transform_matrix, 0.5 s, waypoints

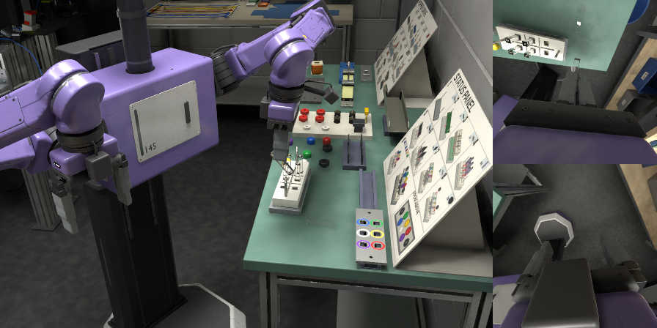R 361 -340 202, 0 0 -100, 0 -100 0, 94. L 444 40 177, -7 -4 -100, 49 -87 0, 10. Camera 1029 -677 672, -60 63 -49, 74 67 -4
right matrix: 1.000 0.001 0.002 0.361 0.001 -1.000 0.002 -0.340 0.002 -0.002 -1.000 0.202; gripper: 0.094
left matrix: 0.870 0.489 -0.067 0.444 0.488 -0.872 -0.040 0.040 -0.078 0.003 -0.997 0.177; gripper: 0.010

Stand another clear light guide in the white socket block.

right matrix: 1.000 0.001 0.001 0.361 0.001 -1.000 0.001 -0.340 0.001 -0.001 -1.000 0.202
left matrix: 0.619 0.477 -0.624 0.401 0.338 -0.879 -0.336 0.118 -0.709 -0.002 -0.706 0.149; gripper: 0.000
